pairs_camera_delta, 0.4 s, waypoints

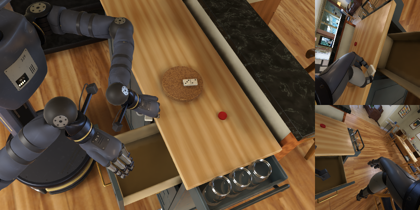R -130 144 789, -7 52 85, 92 36 -15, 96, tips 15 -12 123, 21 106 124, 4 106 125, -13 107 122, -28 104 102. L -34 37 1080, -2 20 98, -98 -18 1, 14, tips 15 -27 124, 15 -67 125, 7 -45 63, -10 -43 56, -22 -41 51. Camera 1897, 7 -52 -85

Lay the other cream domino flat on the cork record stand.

R: position x=+1 y=+0 z=+0 | L: position x=+66 y=-69 z=+21 rotation rx=+0.0 ry=+0.9 rz=+1.2 grip=-14 thumb thumb_x=+1 thumb_y=-8 thumb_z=-2 index index_x=+0 index_y=+8 index_z=-2 ring ring_x=+0 ring_y=+0 ring_z=+0 little little_x=+1 little_y=+1 little_z=+0
